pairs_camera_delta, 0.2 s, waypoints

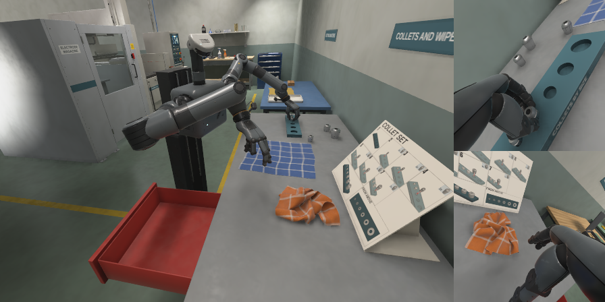R 110 15 779, 7 89 46, 53 36 -77, 96, tips 17 -13 122, 29 106 123, 6 107 125, -13 40 67. L 476 -236 1515, 8 88 46, -80 -22 56, 17, tips 17 -30 123, 25 -65 124, 6 -62 124, -14 -42 57. Base. Camera 1430, -5 -88 -48

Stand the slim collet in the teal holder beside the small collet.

R: thumb thumb_x=+0 thumb_y=+0 thumb_z=+0 ring ring_x=+0 ring_y=+0 ring_z=+0 | L: position x=-1 y=+0 z=+0 grip=-2 index index_x=+0 index_y=+0 index_z=+0 middle middle_x=+0 middle_y=+0 middle_z=+0 ring ring_x=+0 ring_y=+1 ring_z=+1 | base forward=+0 left=+0 turn_left=+0.0
